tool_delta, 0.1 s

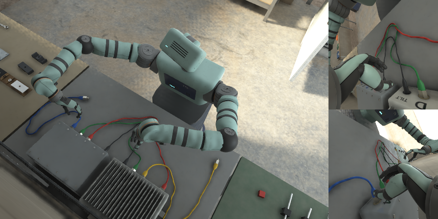R -348 1035 597, 0 98 -21, 98 -4 -18, 34, tips 13 16 104, 20 63 106, 6 63 106. L -45 994 436, -33 87 -37, 19 -32 -93, 34, tips 13 -16 104, 20 -62 105, 5 -63 105. Base. Camera 1141, 7 85 53, 100 -9 0

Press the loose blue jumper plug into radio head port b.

R519495495495500476501t500500500i500500500m500500500 L541530492504501511501t500500500i500500500m500500500 B500500500
